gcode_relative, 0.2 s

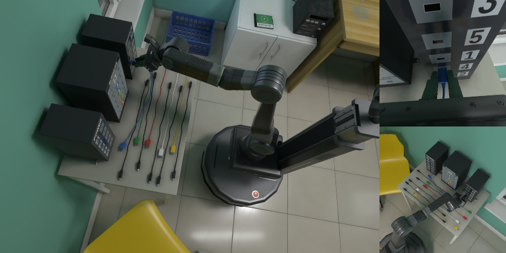R 725 -169 879, 76 -1 -65, -1 -100 0, 17. Base. Camera 486 435 1754, -4 -37 -93, -98 -17 11

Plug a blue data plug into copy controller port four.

G91 G1 X0.7 Y0.1 Z0.1 A0.0 B0.0 C0.0 S31.8
